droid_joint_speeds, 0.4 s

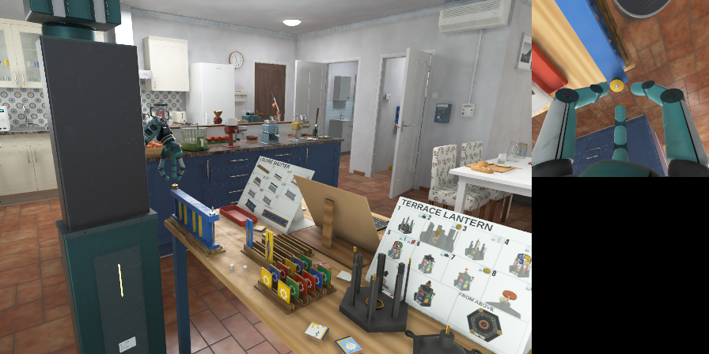R joints 49 32 75 -43 -112 -92, 326 -391 216, 0 0 -100, 88 47 0, 39, tips 0 -27 153, 24 14 152, -24 14 153. Torso joints 837. Base. Camera -1026 206 589, 74 -63 -25, -65 -76 2

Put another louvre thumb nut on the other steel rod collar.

[-0.01, 0.00, -0.01, 0.00, 0.00, 0.01, 0.74, 0.000, 0.000, 0.000, 0.000, 0.000, 0.000, 0.000, 0.000, 0.000, 0.000, -0.030, -0.002, 0.414]
